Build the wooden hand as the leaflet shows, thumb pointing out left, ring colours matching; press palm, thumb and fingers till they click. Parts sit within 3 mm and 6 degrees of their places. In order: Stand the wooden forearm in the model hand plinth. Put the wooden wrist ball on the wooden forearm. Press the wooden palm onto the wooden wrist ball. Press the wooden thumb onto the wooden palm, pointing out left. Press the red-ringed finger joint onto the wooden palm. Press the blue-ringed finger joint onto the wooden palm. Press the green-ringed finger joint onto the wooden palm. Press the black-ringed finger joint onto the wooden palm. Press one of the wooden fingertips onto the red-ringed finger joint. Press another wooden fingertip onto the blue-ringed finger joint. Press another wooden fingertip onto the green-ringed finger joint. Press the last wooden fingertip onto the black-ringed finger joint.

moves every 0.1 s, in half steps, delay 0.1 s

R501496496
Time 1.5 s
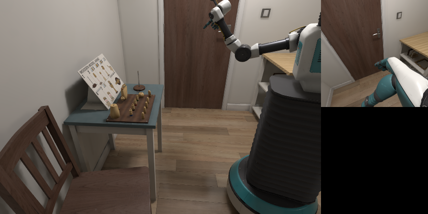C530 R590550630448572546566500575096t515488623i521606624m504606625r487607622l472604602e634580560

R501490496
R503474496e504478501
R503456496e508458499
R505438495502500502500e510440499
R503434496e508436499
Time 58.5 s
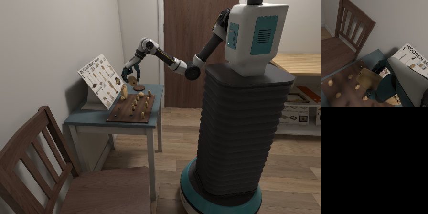C530 R459608521503599488405499468046t515516624i523576625m507578625r490543556l478541551e549599533

hold
hold
hold
hold
Rt500518497i500491499m499491498
R507498510
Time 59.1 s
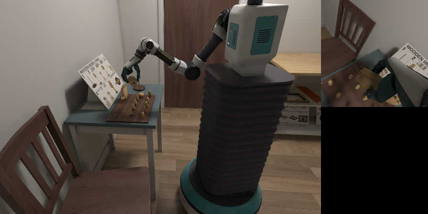C530 R459608521503599488405499468046t515516624i523576625m506578625r490543556l478541551e549599533

R516506533503502501500
R530514562507502502500
R541520586509502501500
R547522598509504501500
R548524602509504501500
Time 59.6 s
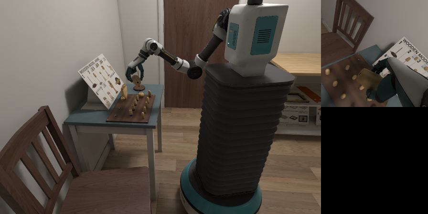C530 R465612536502600493405500470046t514516624i524576625m506578625r490543556l478541551e557601549

R548524602509504503500
R548524602509504503500
R547526603509504503500
R547528603509504501500
R544530602509502501500
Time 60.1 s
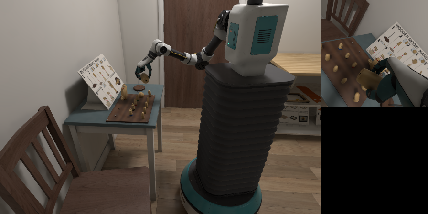C530 R476619561500600500404500473046t514516624i524576625m506578625r490543556l478541551e575593580

R541534598511502503500
R533544592511502503500
R527554586511502503500
R519562580511502503500
R514568573511502503500
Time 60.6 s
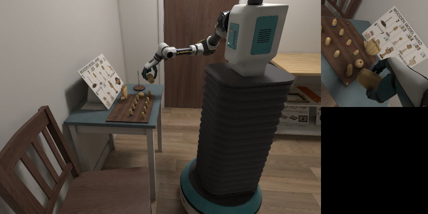C530 R483631584498600509403500475046t514516624i524576625m506578625r490543556l478541551e587578597

R508570560509500503500t502518497
R505570544507500502500
R504564526504500501500
R503558510
R501548502
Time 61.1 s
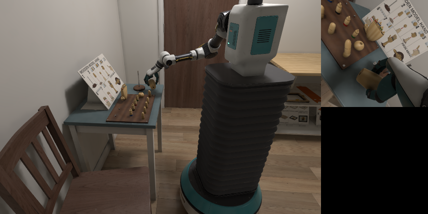C530 R485648594497599513403500475046t515516624i524576625m506578625r490543556l478541551e588585591

R501534497
R499518498
R501506497
hold
R501498497
